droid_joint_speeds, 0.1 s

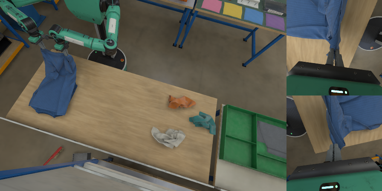R joints 91 45 -82 113 86 -94 -23, 554 -186 1102, 14 1 -99, 99 1 14, 3. L joints 86 21 -77 104 81 -101 -7, 551 15 1103, 14 1 -99, -99 -2 -14, 5. Torso joints 695. Base. Camera 1107 761 2123, -38 -4 -93, -30 95 8

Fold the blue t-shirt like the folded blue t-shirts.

[-0.05, 0.07, -0.02, 0.21, -0.14, 0.08, 0.13, 0.95, -0.06, 0.04, -0.05, 0.19, -0.13, 0.05, 0.13, 1.00, -0.001, 0.000, 0.000, 0.00]
